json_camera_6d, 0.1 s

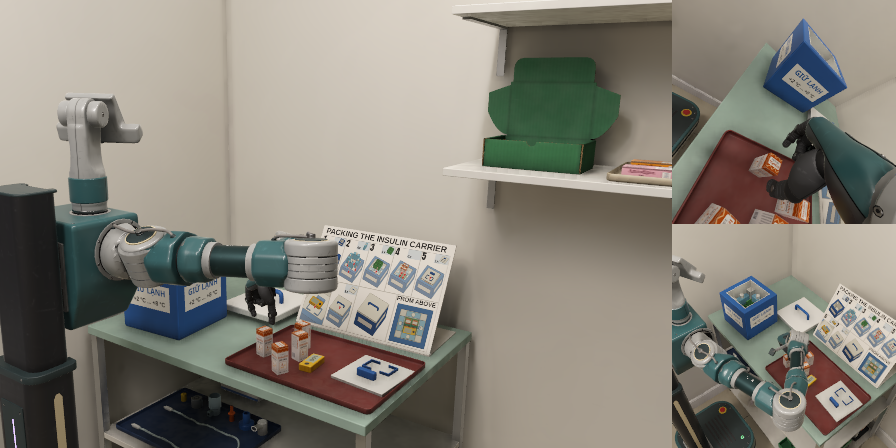R -184 229 1514, 6 95 29, -71 -16 68, 36, tips 15 12 125, 15 81 125, 6 43 75, -10 40 66, -21 39 60. Base. Camera 677, 2 -98 -22
{"arm": {"position": [-0.184, 0.229, 1.514], "rotation": [-0.698, 0.251, -0.671, -0.713, -0.165, 0.681], "gripper": 0.036, "thumb": [0.015, 0.012, 0.125], "index": [0.015, 0.081, 0.125], "middle": [0.006, 0.043, 0.075], "ring": [-0.010, 0.040, 0.066], "little": [-0.021, 0.039, 0.060]}, "base": [0.000, 0.000, 0.000]}

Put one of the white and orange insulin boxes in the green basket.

{"arm": {"position": [-0.183, 0.226, 1.522], "rotation": [-0.699, 0.253, -0.669, -0.713, -0.167, 0.681], "gripper": 0.036, "thumb": [0.015, 0.012, 0.125], "index": [0.015, 0.081, 0.125], "middle": [0.006, 0.043, 0.075], "ring": [-0.010, 0.040, 0.066], "little": [-0.021, 0.039, 0.060]}, "base": [0.000, 0.000, 0.000]}
